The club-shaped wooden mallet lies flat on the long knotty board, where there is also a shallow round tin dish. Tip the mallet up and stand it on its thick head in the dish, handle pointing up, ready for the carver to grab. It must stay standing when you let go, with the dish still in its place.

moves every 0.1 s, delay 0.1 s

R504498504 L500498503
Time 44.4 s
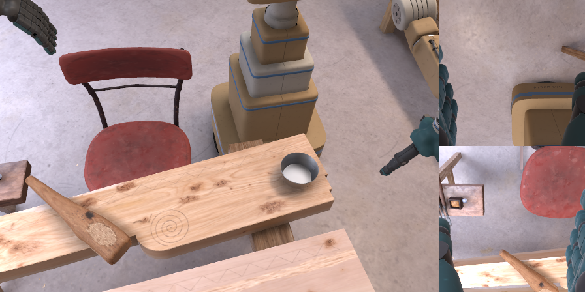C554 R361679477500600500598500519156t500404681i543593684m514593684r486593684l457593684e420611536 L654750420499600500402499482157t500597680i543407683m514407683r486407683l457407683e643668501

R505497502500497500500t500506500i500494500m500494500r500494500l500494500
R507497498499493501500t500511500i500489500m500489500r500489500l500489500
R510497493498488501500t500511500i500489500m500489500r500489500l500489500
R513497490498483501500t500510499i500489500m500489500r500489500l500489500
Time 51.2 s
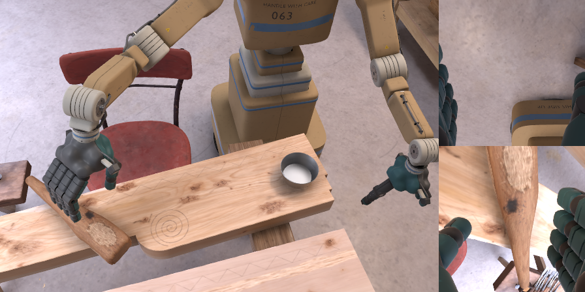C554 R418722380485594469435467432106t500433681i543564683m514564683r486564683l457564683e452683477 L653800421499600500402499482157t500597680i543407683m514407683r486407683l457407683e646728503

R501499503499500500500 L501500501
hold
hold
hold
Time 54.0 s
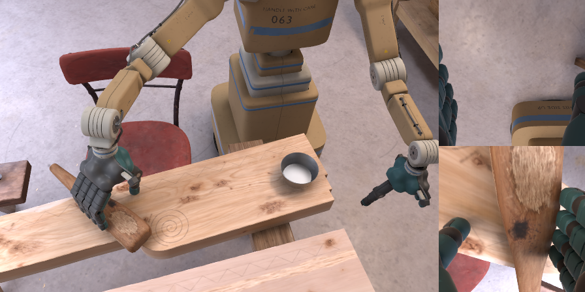C554 R431740385496597476432480430110t500432681i543567683m514567683r486567683l457567683e451696480 L654800420499600500402499482157t500597680i543407683m514407683r486407683l457407683e647733503

R522502517506500493500r500493501l500496501
R521501517506500494500i500498500m500493501l500498500
R519498516506500495500i500499500r500497500
R516495514505500496500r500499500
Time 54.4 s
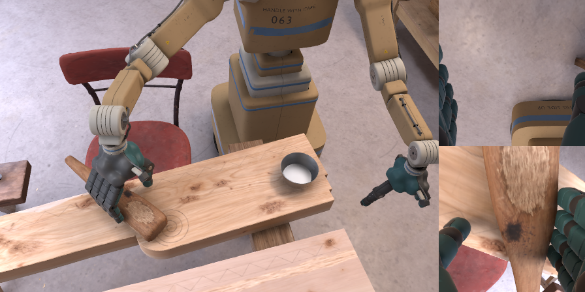C554 R440741391503598483431490429106t500432681i543564684m514564684r486564684l457564684e449698482 L654800420499600500402499482157t500597680i543407683m514407683r486407683l457407683e647733503

R512496511504500496500i500501500
R508497508m500496500
R506497504502500498500
R502496498504499501500r500500499
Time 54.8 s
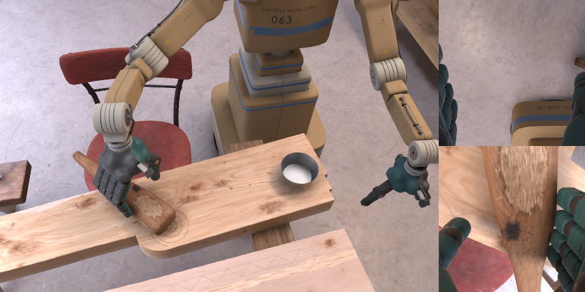C554 R444740394507599487430496429106t500432681i543564684m514564684r486564684l457564684e449698482 L654800420499600500402499482157t500597680i543407683m514407683r486407683l457407683e647733503

R498495491507498504500m500497500
R497494488508498505500m500499500r500501500l500501500
R499494492507498505500m500501500
R500496498504498504500
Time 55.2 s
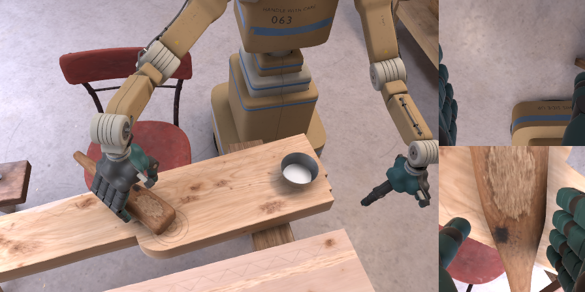C554 R443739390504600498432501427106t500432681i543563684m514563684r486563684l457563684e459692472 L654801420499600500402499482157t500597680i543407683m514407683r486407683l457407683e647733503

R500497502501499503500m500501500
hold
hold
R500501503499502501500t500502500i500498500m500498500r500498500l500498500
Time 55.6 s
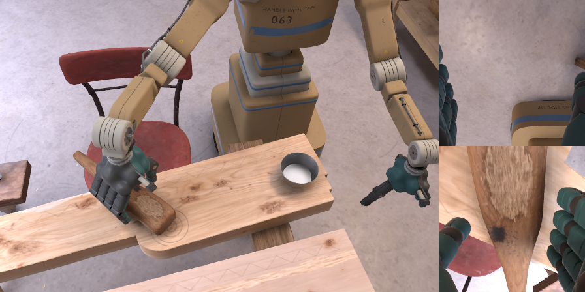C554 R443738389500600500433501426106t500432681i543564684m514564684r486564684l457564684e463689469 L654800420499600500402499482157t500597680i543407683m514407683r486407683l457407683e647733503

R499505504499503501500t500504500i500496500m500496500r500496500l500496500
R499508504t500504500i500496500m500496500r500496500l500496500
R500508504500501500500t500504500i500495500m500495500r500495500l500495500
R501506503500501500500t500504500i500495500m500495500r500495500l500495500
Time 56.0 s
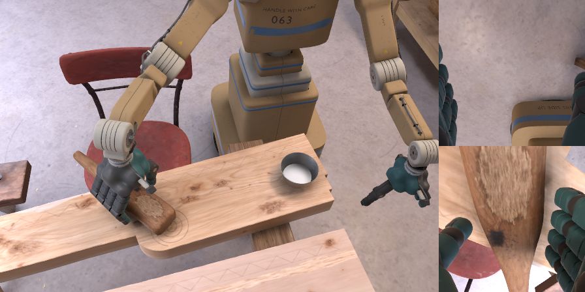C554 R442742390500600500431500428100t500435681i543561684m514561684r486561684l457561684e463691470 L654800420499600500402499482157t500597680i543407683m514407683r486407683l457407683e647733503

R501502503t500505500i500495500m500495500r500495500l500495500
R501500503i500495500m500495500r500495500l500495500
Rt500505500i500495500m500495500r500495500l500495500
Rt500505500i500495500m500495500r500495500l500495500
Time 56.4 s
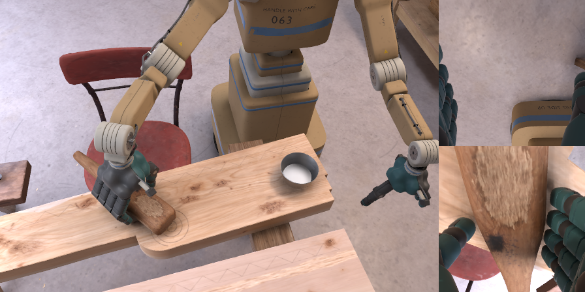C554 R442744390500600500431500428090t500439681i543555684m514555684r486555684l457555684e463692470 L654800420499600500402499482157t500597680i543407683m514407683r486407683l457407683e647733503

Rt500505500i500495500m500495500r500495500l500495500
Rt500505500i500495500m500495500r500495500l500495500
Rt500505500i500495500m500495500r500495500l500495500
Rt500505500i500495500m500495500r500495500l500495500
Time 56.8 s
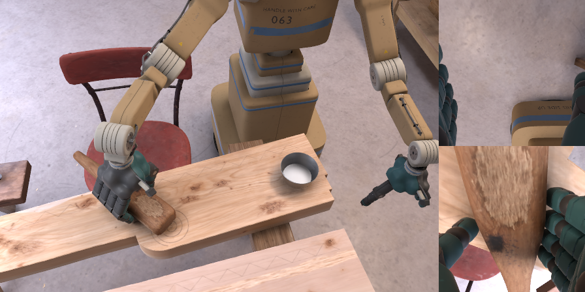C554 R442744390500600500431500428080t500444680i543549684m514549684r486549684l457549684e463692470 L654800420499600500402499482157t500597680i543407683m514407683r486407683l457407683e647733503

Rt500505500i500495500m500495500r500495500l500495500
Rt500505500i500495500m500501500r500500499l500495500
Rt500505500i500495500m500501500r500501500l500495500
Rt500500499i500495500l500495500
Rt500499500
hold
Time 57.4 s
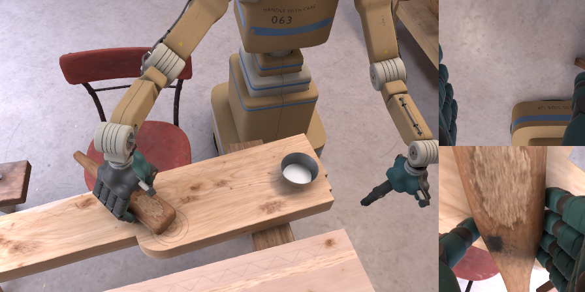C554 R442744390499600500431500428073t500447680i543546684m514546684r486546684l457546684e463692470 L654800420499600500402499482157t500597680i543407683m514407683r486407683l457407683e647733503

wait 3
Rt500507499i500497499m500497499r500497499l500497499
Rt500515498i500493499m500493499r500493499l500493499
Rt500521497i500491499m500491499r500491499l500491499
Ri500491499m500491499r500491499
Rt500521497i500490499m500489499r500489499l500490499
hold
R502496503
R503492503500502500500
R504487502500503499500
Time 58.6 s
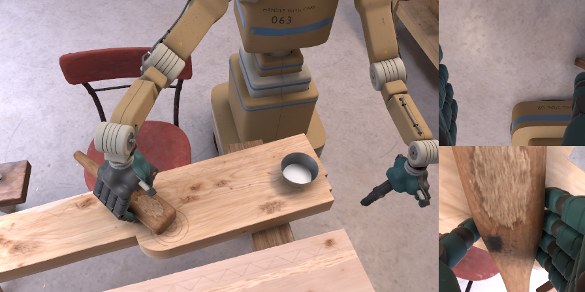C554 R442744390499600500430500428069t500450680i543544684m514545684r486545684l457544684e463693470 L654801420499600500402499482157t500597680i543407683m514407683r486407683l457407683e647733503

R507481500499506499500
R510478499500510499500
R514477498501514498500
R518479498501517497500
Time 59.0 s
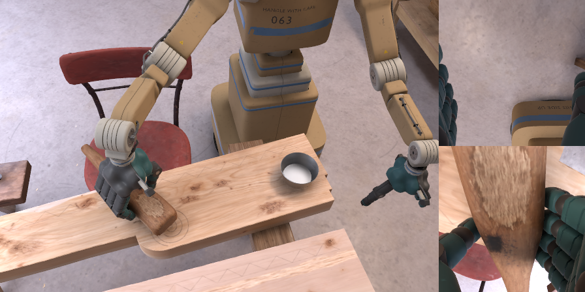C554 R445738388501600501422501437069t500450680i543544684m514544684r486544684l457544684e464690468 L654800420499600500402499482157t500597680i543407683m514407683r486407683l457407683e647733503

R519483499501518497500
R518487501502518496500
R519489501502518495500
R520490501501518495500
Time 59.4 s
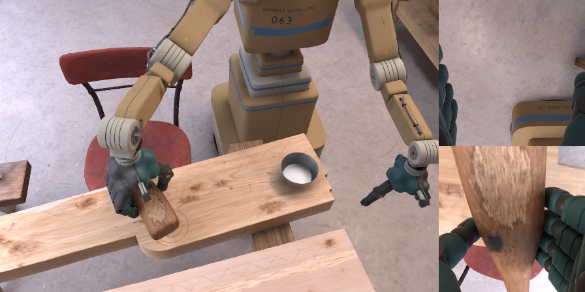C554 R453733387507600503408508461069t500450680i543544684m514545684r486544684l457544684e469684465 L654800420499600500402499482157t500597680i543407683m514407683r486407683l457407683e647733503

R520492502501517495500
R521493502501517495500
R522493501502517494500
R522494500502517494500
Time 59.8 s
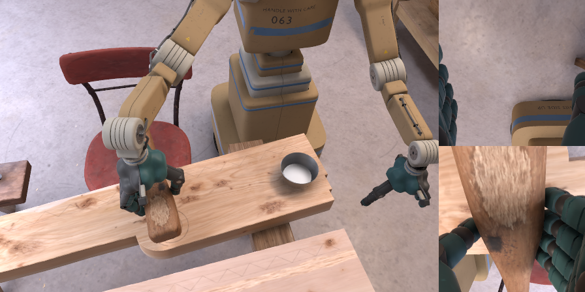C554 R462731385515599502402515487069t500450680i543544684m514545684r486545684l457544684e470683464 L654800420499600500402499482157t500597680i543407683m514407683r486407683l457407683e647733503

R523494500501517494500
R523494502501517494500
R523493502502517493500
R524493502503517492500
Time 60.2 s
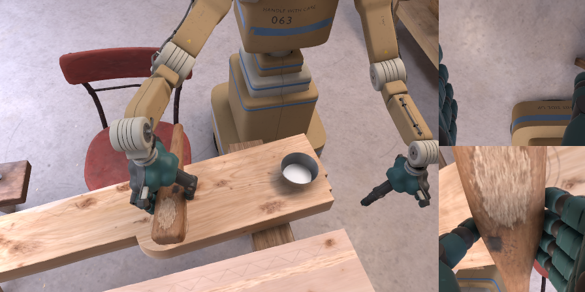C554 R471730384524597500404524514069t500450680i543545684m514545684r486545684l457544684e471686464 L654801420499600500402499482157t500597680i543407683m514407683r486407683l457407683e647733503

R526492502503516492500
R527491503503516492500
R528490505504516491500
R528489506505515491500
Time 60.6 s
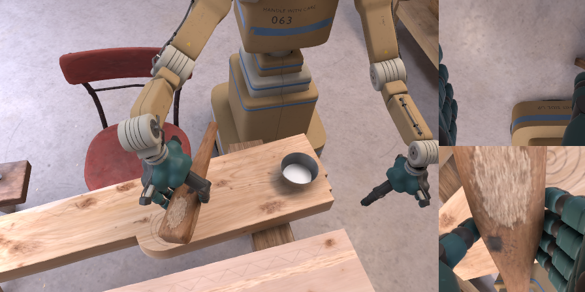C554 R483728384535594497414533539069t500450680i543545684m514545684r486545684l457544684e470689465 L654801420499600500402499482157t500597680i543407683m514407683r486407683l457407683e647733503

R528488508506514491500
R529487510507514490500
R529486512508513489500
R529484514509512489500
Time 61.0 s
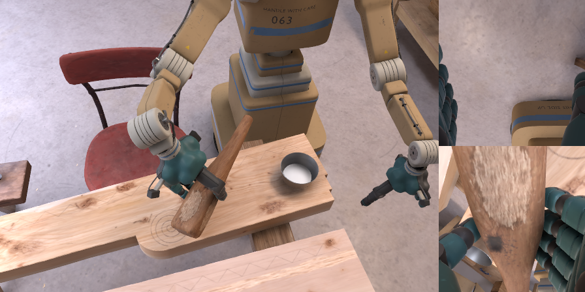C554 R495724387547588497430538561069t500450680i543545684m514545684r486545684l457545684e469694467 L654801420499600500402499482157t500597680i543407683m514407683r486407683l457407683e647733503

R529482516510511489500
R529481517511510489500
R528481518512509489500
R527480519513508489500
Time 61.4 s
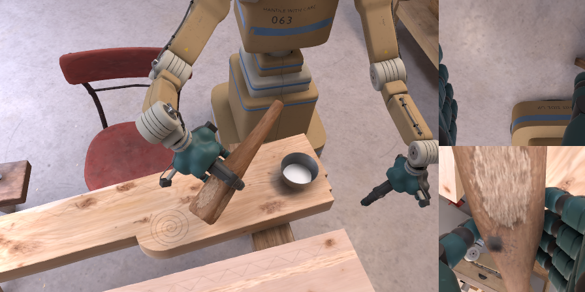C554 R508718393560580502448537577069t500450680i543545684m514545684r486545684l457545684e467697468 L654800420499600500402499482157t500597680i543407683m514407683r486407683l457407683e647733503

R526480519513506488500
R526480518514505488500
R526480517514503488500
R526480516514502488500
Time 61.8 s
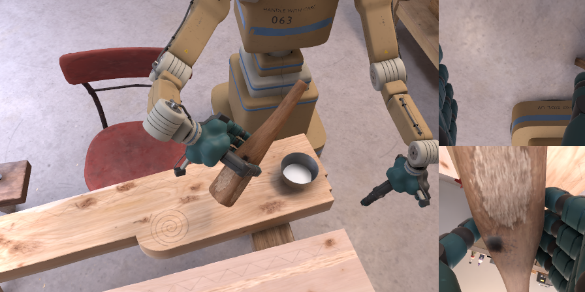C554 R520711401573568511462526589068t500450680i543545684m514545684r486545684l457544684e467700470 L654800420499600500402499482157t500597680i543407683m514407683r486407683l457407683e647733503

R527481515514501487500
R527483513514500487500
R527485511513499487500
R528486510513499487500
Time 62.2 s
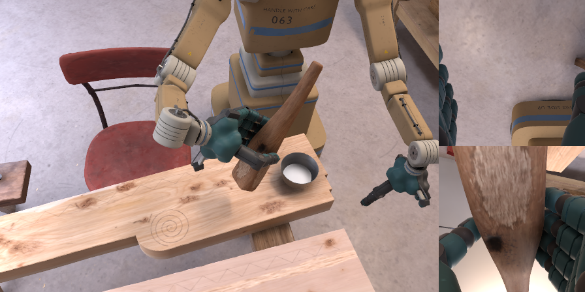C554 R532704406584550523467513594068t500450680i543544684m514545684r486545684l457544684e470702469 L654800420499600500402499482157t500597680i543407683m514407683r486407683l457407683e647733503

R529489509513499487500
R530492508513499486500
R532495508513498486500
R533497507512498487500
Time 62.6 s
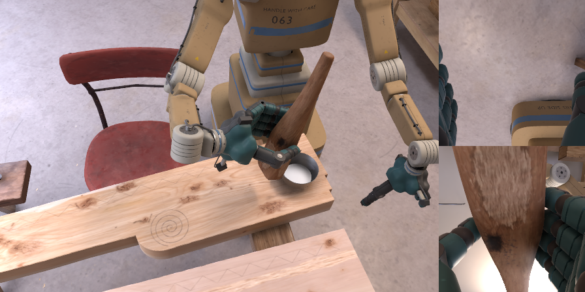C554 R545700410591526532467500594068t500450680i543544684m514544684r486544684l457544684e477707468 L654801420499600500402499482157t500597680i543407683m514407683r486407683l457407683e647733503

R530500506511499489500
R525502506509499492500
R519503505506499494500
R514502504504499496500
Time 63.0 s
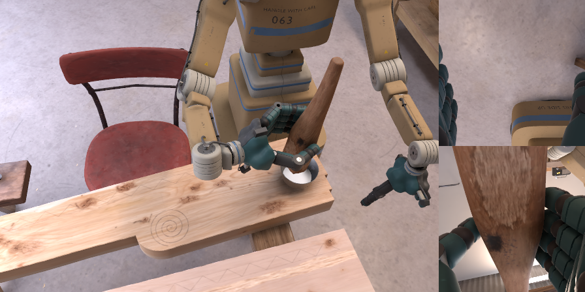C554 R557701412593507537464490593068t500450680i543544684m514544684r486544684l457544684e485714468 L654801420499600500402499482157t500597680i543407683m514407683r486407683l457407683e647733503

R507501503502500498500
hold
hold
hold
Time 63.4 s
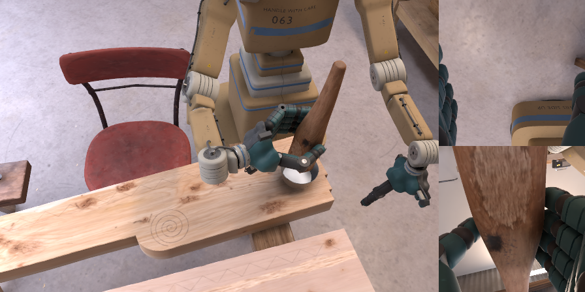C554 R560703412593503538463488592068t500450680i543544684m514544684r486544684l457544684e488717469 L654801420499600500402499482157t500597680i543407683m514407683r486407683l457407683e647733503

R501502501
R502507501499500499500
R503512502
R502514502499500499500
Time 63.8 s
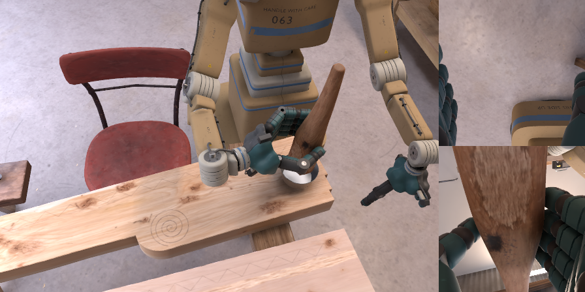C554 R561706412593502538463489592068t500450680i543544684m514544684r486544684l457544684e489717469 L654801420499600500402499482157t500597680i543407683m514407683r486407683l457407683e647733503

R500515502
R500514502
R501513502
R501511502
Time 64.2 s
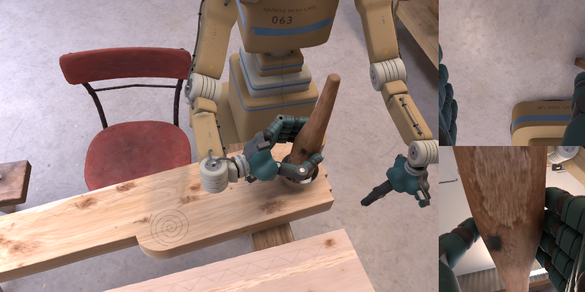C554 R561714412593502538463490592068t500450680i543544684m514544684r486544684l457544684e490719470 L654800420499600500402499482157t500597680i543407683m514407683r486407683l457407683e647733503

R501508502
R500506502
R500504502
R500503502
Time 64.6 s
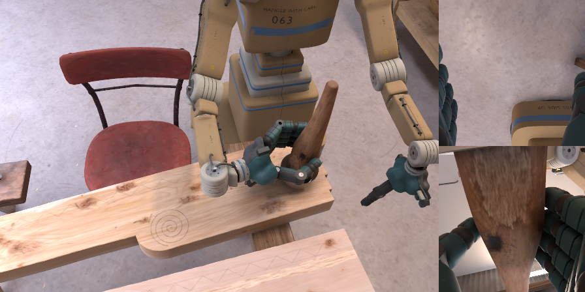C554 R561718412593502538463490592068t500450680i543544684m514544684r486544684l457544684e491720470 L654800420499600500402499482157t500597680i543407683m514407683r486407683l457407683e647733503

hold
hold
Rt500515498i500492499m500493499r500493499l500493499
R500501503t500505500i500497500m500497500r500497500l500498500
R500500503t500499500i500501500m500501500r500501500l500501500
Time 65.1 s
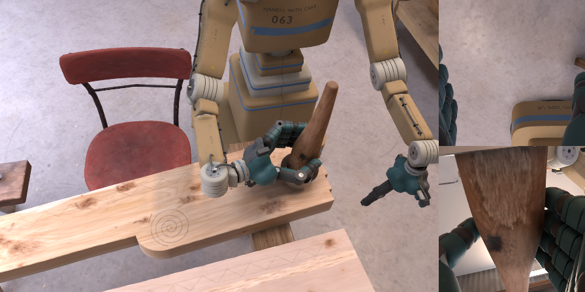C554 R561718412593502538463490592069t500450680i543544684m514544684r486544684l457544684e492720470 L654801420499600500402499482157t500597680i543407683m514407683r486407683l457407683e647733503

R500499502t500499500
Rt500499500i500502500m500502500r500502500l500502500
Rt500498500i500503500m500503500r500503500l500503500
R498499501t500495500i500507500m500507500r500507500l500507500
R495498500t500488500i500511500m500513500r500512500l500511500
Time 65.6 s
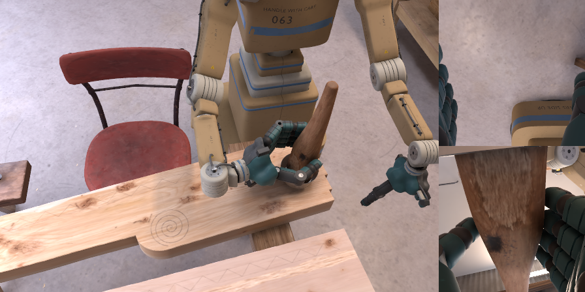C554 R561719412593502538463490592074t500447680i543547684m514547684r486547684l457547684e491720470 L654801420499600500402499482157t500597680i543407683m514407683r486407683l457407683e647733503

R490497499t500484500i500515500m500515500r500515500l500515500
R485497497t500484500i500515499m500516499r500516499l500515499
R479496494499502500500t500490500
R474494492500504500500
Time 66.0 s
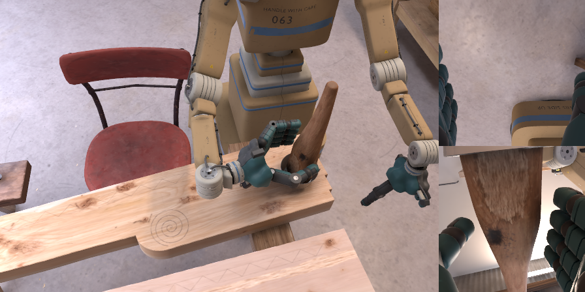C554 R556719410593502537463490592102t500435681i543562684m514562684r486562684l457562684e490718469 L654801420499600500402499482157t500597680i543407683m514407683r486407683l457407683e647733503

R468491491500507500500i500502500m500502500r500502500l500502500
R465489491500508500500
R468489494500507500500
R475489496500505500500
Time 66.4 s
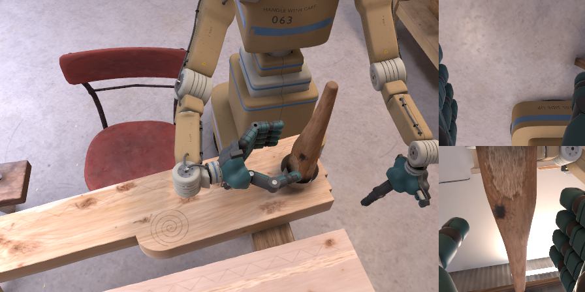C554 R543716405596502529471490595112t500430681i543568683m514568683r486568683l457568683e482715470 L654800420499600500402499482157t500597680i543407683m514407683r486407683l457407683e647733503

R483491498500503500500
R489493499
R495495501
R499496502
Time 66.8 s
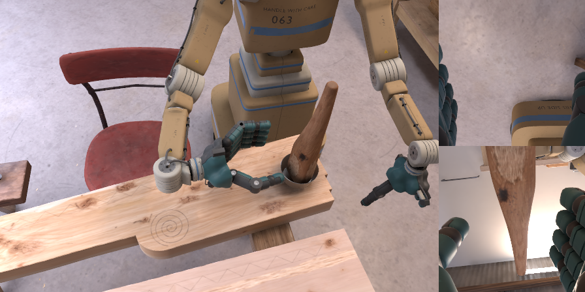C554 R534713403597502524476490597112t500430681i543568683m514568683r486568683l457568683e476712470 L654800420499600500402499482157t500597680i543407683m514407683r486407683l457407683e647733503

hold
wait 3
R502497503
R502496504
R502496504
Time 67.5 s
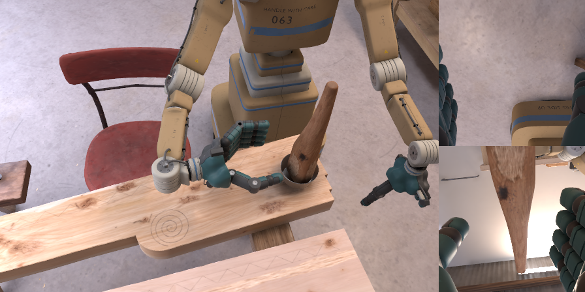C554 R533712403597502524476490597112t500430681i543568683m514568683r486568683l457568683e476712470 L654800420499600500402499482157t500597680i543407683m514407683r486407683l457407683e647733503

hold
hold
hold
hold
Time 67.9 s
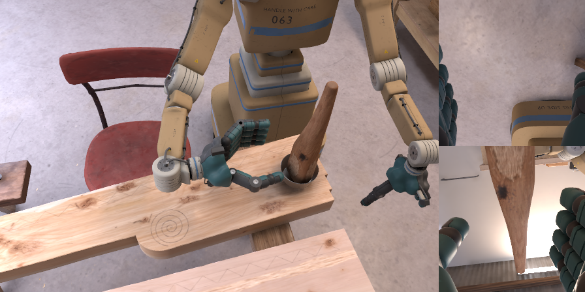C554 R534712403597502524476490597112t500430681i543568683m514568683r486568683l457568683e476712471 L654800420499600500402499482157t500597680i543407683m514407683r486407683l457407683e647733503

hold
hold
hold
hold
